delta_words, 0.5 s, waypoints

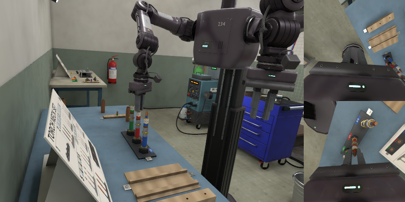R -36 260 857, 0 100 0, -54 0 -84, 16. L 300 148 511, 0 100 0, -98 0 22, 20. Base. Camera 434, 2 25 97, 100 -8 0

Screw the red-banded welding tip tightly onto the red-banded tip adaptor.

R up 1 ccw 11 close 16 L away 1 tipaway 0 B500500500
